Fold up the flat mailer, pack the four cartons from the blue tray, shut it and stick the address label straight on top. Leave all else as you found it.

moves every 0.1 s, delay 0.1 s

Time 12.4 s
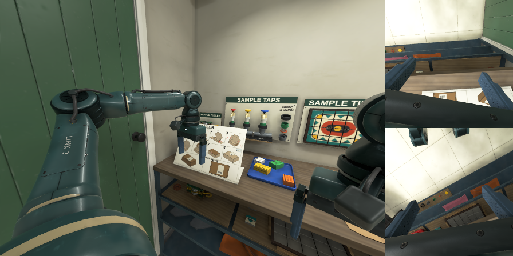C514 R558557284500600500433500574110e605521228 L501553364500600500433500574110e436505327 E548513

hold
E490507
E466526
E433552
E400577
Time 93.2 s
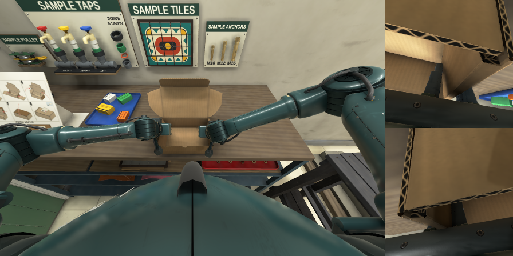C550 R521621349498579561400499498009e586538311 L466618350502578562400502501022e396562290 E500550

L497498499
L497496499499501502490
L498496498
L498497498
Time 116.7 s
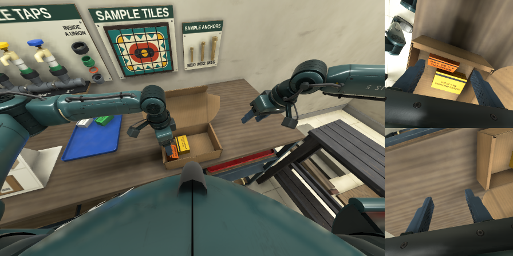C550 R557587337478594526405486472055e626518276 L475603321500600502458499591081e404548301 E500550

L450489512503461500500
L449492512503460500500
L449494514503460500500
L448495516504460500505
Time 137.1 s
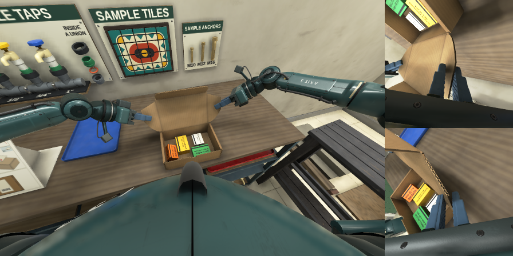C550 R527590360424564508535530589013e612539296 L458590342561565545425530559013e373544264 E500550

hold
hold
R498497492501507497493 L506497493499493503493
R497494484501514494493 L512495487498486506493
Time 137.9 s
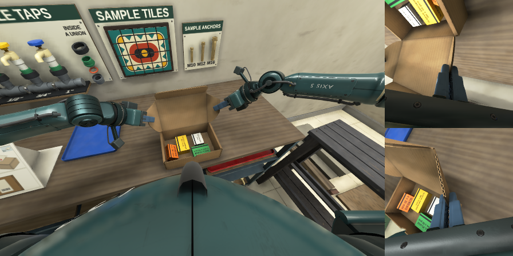C550 R525587355437572530561522576004e616529292 L462587338539572557409522534003e375544268 E500550

R495499495501517493500e489478506 L507498500498482506500
R495499496501518493500e491494507 L507498500498483506500
R494499496502521493500e488501511 L508499500498480507500
R492499497503522492509e482500516 L510499500498479508509
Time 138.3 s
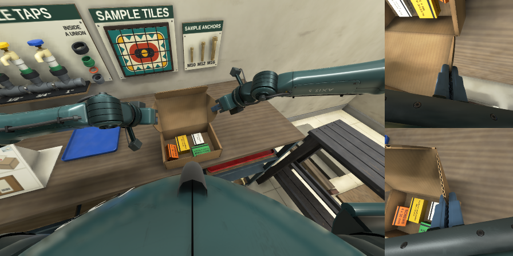C550 R523587352455577546580513558003e611519294 L465587338515576563401513508003e383547281 E500550

R491499497502516495500 L511498501499485506500
R490499497501508498514 L511499502500493502515
R487499496 L513499502
R484499496500501499505 L515500503500500500505
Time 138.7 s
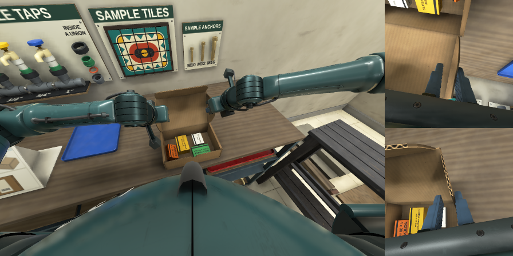C550 R519586351469578555591507542023e605519299 L469586338498577563401507489023e396549294 E500550

R484500497500500500500 L516501505
R485501499 L514501506
R488501500 L511502505
R492501501 L507501504
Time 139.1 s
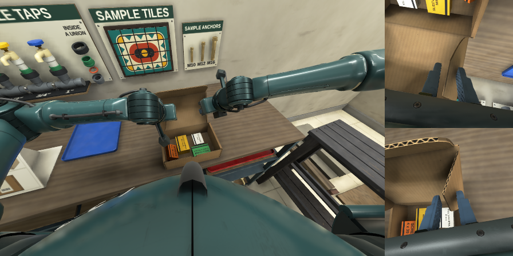C550 R513586350470578555591506541027e600519302 L475587340498577563401506489027e401550299 E500550

R501500499500498501500e502498498 L500500498500503499500
R511499498499496501503 L492499493500505499503
R517499500499493502500 L485499492500507498500
R518500504499491503505 L482500494500508497506e469493476
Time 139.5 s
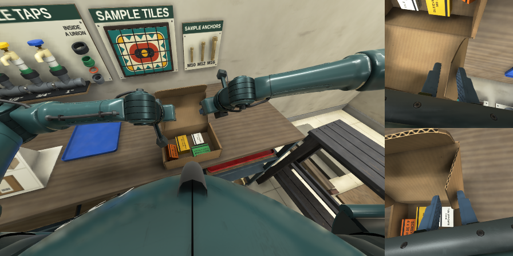C550 R515586349467578553589507545030e601519302 L474586339501577563400507493030e400550298 E500550

R517502506499489504500 L482501497501510496500
R515499506499488504500 L484500498501511495500
R516487500500489502500 L488491493500507496500
R518475494502488499508e518484478 L490482488498500497507
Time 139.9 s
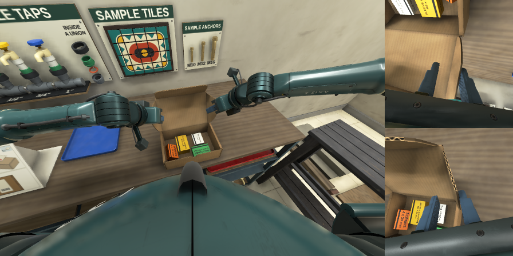C550 R522586351454576546580513558034e610519295 L466586337515576563401514507034e387548286 E500550

R517474495504483495500 L489478489495493495500
R514478503506477492507 L486479494491489493506
R512481508508472491500e507507494 L483481499488485491500
R512481510509468491506 L482481503487483489507
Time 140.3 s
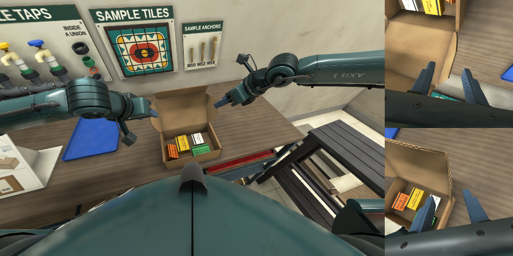C550 R529575351449577538563502578049e616514288 L462577334516580558403522495047e382543281 E500550

R510484510509467490500 L484483504486481488500
R507487510509466490506 L486486506485481488506
R503492511509466490500 L489491508485481488500
R500497511509467490507 L492495510486481488507
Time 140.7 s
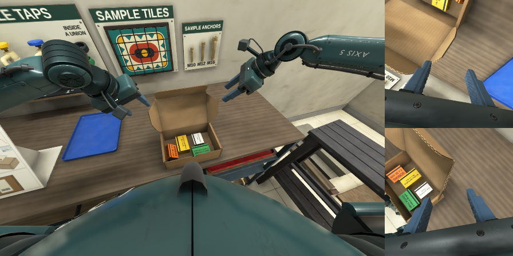C550 R532569356445580523519485597061e617519289 L455570335517588544413535464060e381540279 E500550

R497500511510467490500 L495498511486481488500
R495502512510467490506 L497500512486481488507
R495503512509467490500 L498501514486481488500
R495504512509467490506 L499502515486481488506e506499508
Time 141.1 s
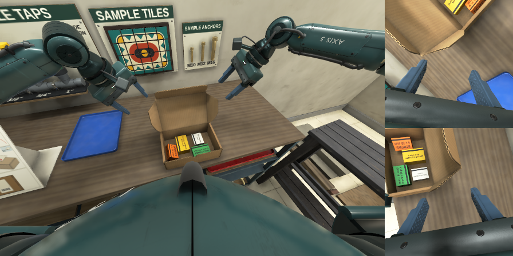C550 R531569361449586509469473591074e609521297 L453569340523592531435538434074e382540281 E500550

R496503513509467490500 L500502514486481488500
R496503513510467491500 L501502514486481488500
R497502510507476493500 L501502511489486491500
R498501505503489496500
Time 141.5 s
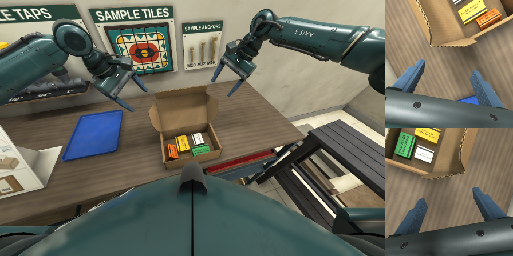C550 R529570366460592499428469563080e597522305 L453570346532593519462531413080e384540284 E500550

R500500501
R501500499501500500500
hold
hold
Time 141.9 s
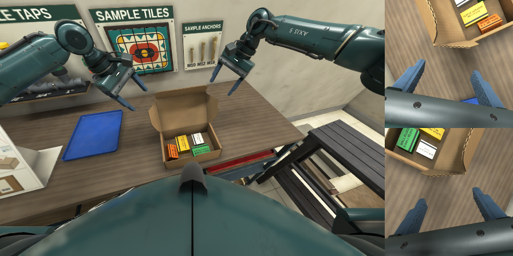C550 R529570366462592498424470558080e594522306 L453570347533593518465530411080e385541285 E500550

R498501500 L501501500
R493505499e496498502 L506505502500500499500
R487510498500500500497 L512510503500500499497
R482513498 L516513504
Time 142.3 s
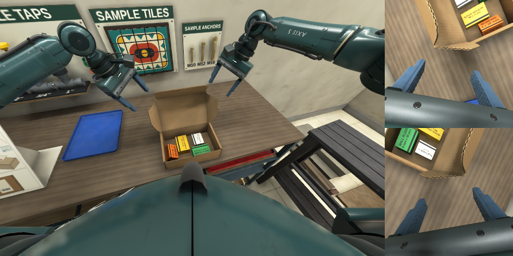C550 R527571366462592498425470558080e594522306 L455571347534592518465530411080e385541286 E500550

R480515498 L518514505
R481514497 L518514505
R483512496500500500493 L516512503500499500493
R486508490 L516508497
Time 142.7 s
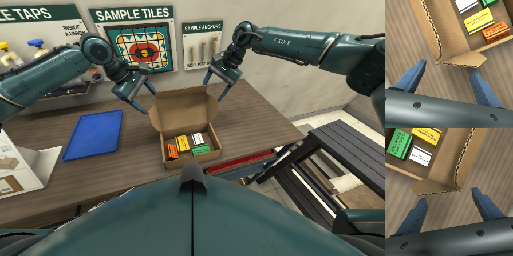C550 R519577365462592498424470558073e590524308 L462577349534592518465530411073e389544289 E500550

R490504482500500500490 L517505489500500500490
R496504474 L518504479
R499506468500500501491 L518506472500500500490
R502508467 L515508470
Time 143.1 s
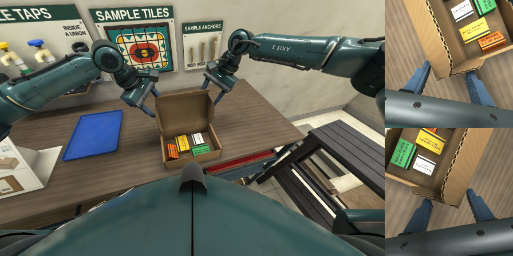C550 R516580356462593498424470558056e592524308 L469580343533592518466530411056e391545291 E500550

R504510469500500500500e519497489 L512511470e495501495
R506513472e516498490 L509513473e493503493
R506515475 L507515475500500499500
R506518478 L506518477
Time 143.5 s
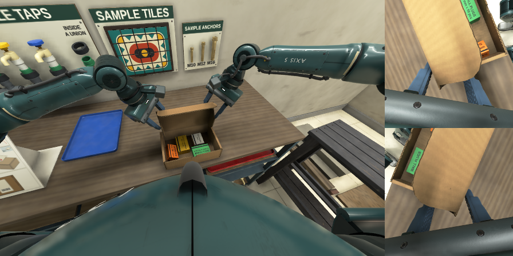C550 R518585344462592499424470558053e600523303 L474585331533592519466530411052e390547289 E500550

R505520481 L505520480
R504519485 L504521484
R503518489 L504520488
R502518492 L503519491
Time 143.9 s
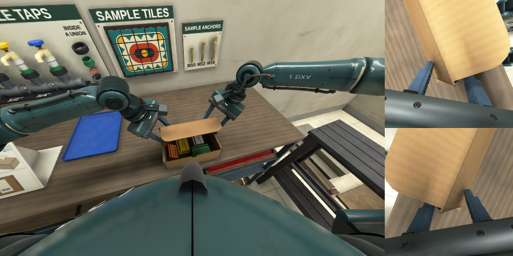C550 R520593336462592498424470558053e605526300 L476592324534592519466531411053e388550287 E500550

R501516494 L502518493
R501513496 L501515496
R501509497 L501512497
R500505499
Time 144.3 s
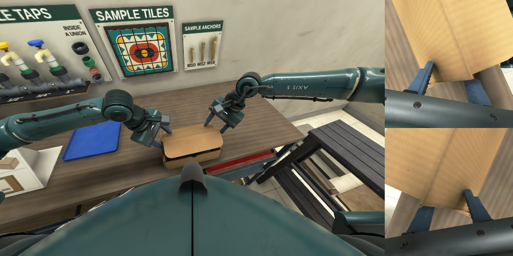C550 R521599334462592498425470558053e606529300 L477598321534592519466531411053e388554285 E500550

R500502500500500500497
L500502500
hold
hold
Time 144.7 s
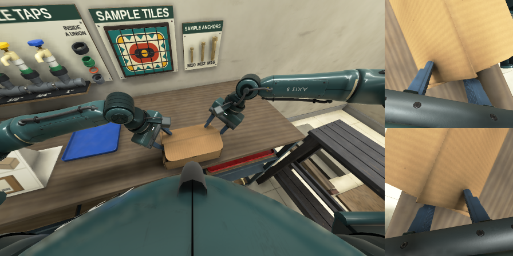C550 R521600334462592498424470558051e606529300 L477599321534592519466531411052e388554285 E500550

hold
R500501500503500500500 L494491498
R500502501507500501503 L488481493499501500490
R500503500509500501500e506496495 L489469485500501500489
R500503500508500501504 L495464477500502502480e492479498
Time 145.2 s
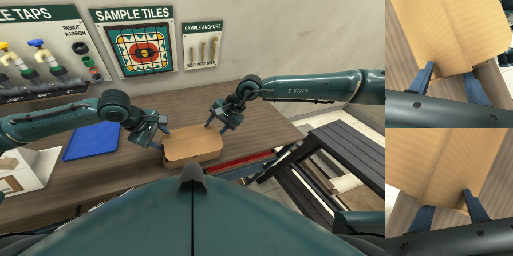C550 R521600334461592503425466557051e607529299 L475596319534592518466530411048e386552283 E500550

R499503500508500501500 L508470474502510507500e509482516
R500503500508500501500 L519479477504518513487
R500503500508500501500 L527490483504524517500
R500503501508500501500 L529496488505526518491
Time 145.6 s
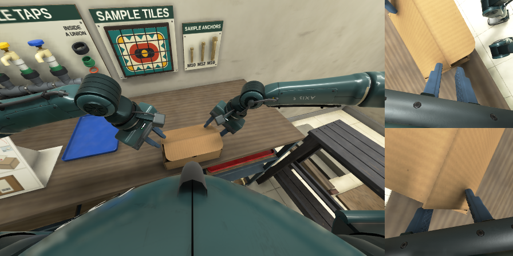C550 R521601334459590514425458552056e609528297 L477584310527595517451529418020e389546289 E500550

R500503501508499501500 L529500490505527518500
R500503500508499502503 L529500490505527518495
R500505500506500503500 L530501491505526518500
R500507499504500504500 L529503492505525516495e555479521
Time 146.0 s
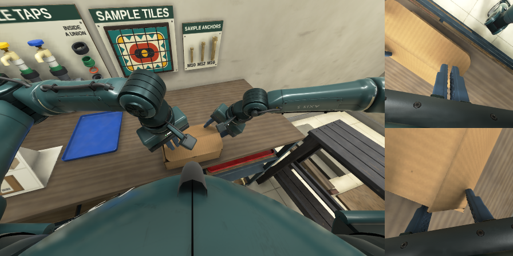C550 R521601334457587525426450546059e612529296 L490583305508598517418516446002e412541307 E500550

R500509499502500503500 L521512494503519512500e540486512
R500510500 L513519496502512508500
R500510500 L506515499501506503500
L502506500
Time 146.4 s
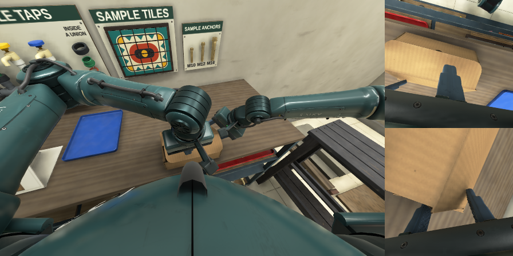C550 R521603334453584529429445543058e613531294 L499587302494597521404500471000e430536313 E500550

hold
hold
hold
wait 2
L499500502
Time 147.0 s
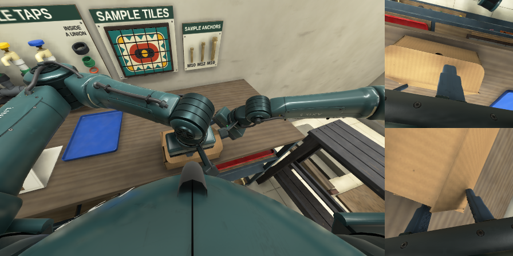C550 R521603334453584529429445544058e613531294 L499588302494597522404500473000e431537313 E500550

hold
hold
hold
R500509502 L500515504
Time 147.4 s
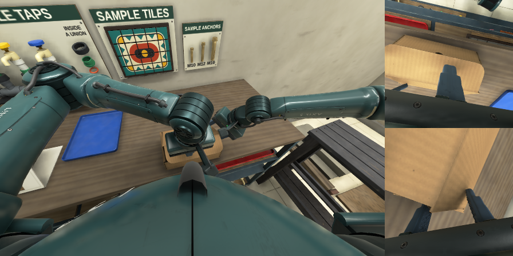C550 R521603334453584528429445544058e613531294 L499588302494597522404500473000e431537313 E500550

R500509503 L499529506
L497527508
L497515508
L498509509
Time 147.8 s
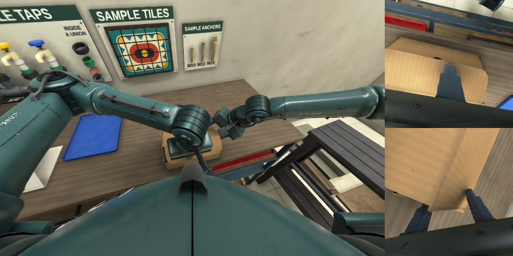C550 R521603334453584528428446544057e613531295 L499597304494597522404500473000e430542313 E500550

L498508509
L497508510
L497507511
L497505512
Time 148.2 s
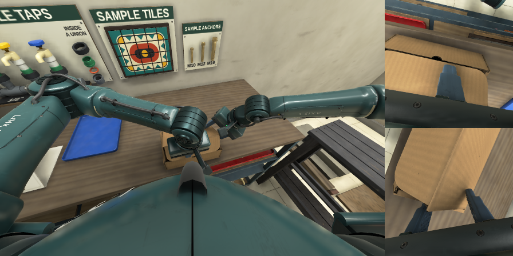C550 R521603335454584528428446544057e613531295 L498600307494597522404500473000e428543312 E500550

R500509503501500500497 L498503511
R500509503500499499500 L498503509
R500510502499498497495 L499503507
R500511501498497495500 L499505504
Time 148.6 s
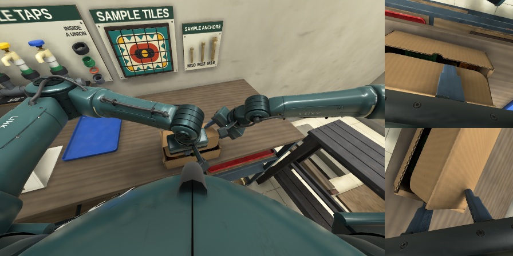C550 R521603335454584527428446544054e613531295 L497601311495598521404500473000e426544312 E500550

R500510501497496494497 L500507501
R500506501496496493500e487492510 L500506499
R500501501496496491511 L501503499
R502500499496494484500 L501501497
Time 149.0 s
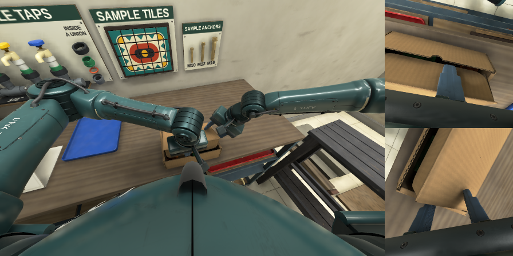C550 R521604334459589521422454542049e609528298 L497604310494598521404500473000e426545312 E500550

R504501497495493478514 L502500494
R504503497494493477500 L500497491e504496501
R503505497493493478500 L497492489
R502506498493495481500 L493485488
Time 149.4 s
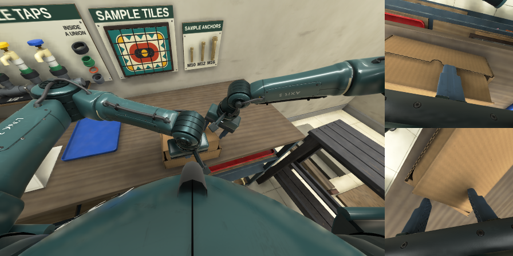C550 R522603334483598513410479537064e599522304 L497603308494597522404500473000e427545312 E500550

R502508498493497484500 L489480488
R502512498494498487500 L484476489
R502516498495499489500 L481476490
R502520497496500490500 L480479492
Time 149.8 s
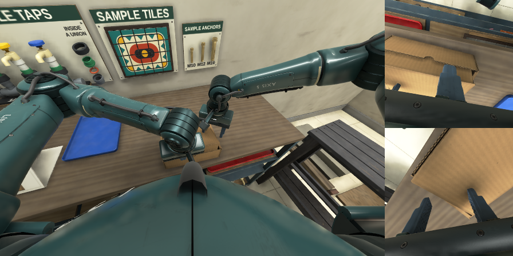C550 R522603334503600506406501533063e587520310 L493596303495597522404501473000e424541312 E500550

R502523497497500491500 L481483494
R503523497497500493500 L488490498
R503524497
hold
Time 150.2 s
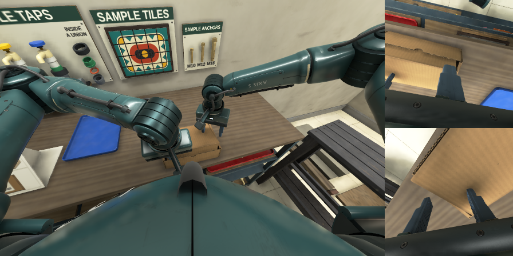C550 R522603335509599505406507533061e583519311 L486588300495597522404501473000e417537310 E500550

hold
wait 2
L500501504
hold
hold
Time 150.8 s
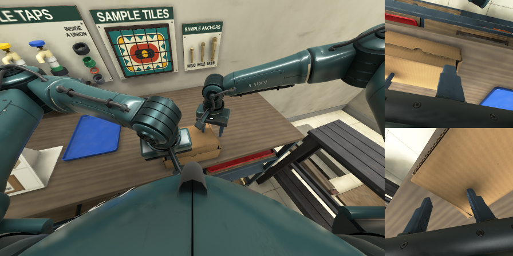C550 R522603335509599505406507533061e583519311 L486588300494597522404500473000e417537310 E500550

hold
R503516497
R503506497
R504494497497500496500
R506484496499498499500e506487495 L501500501
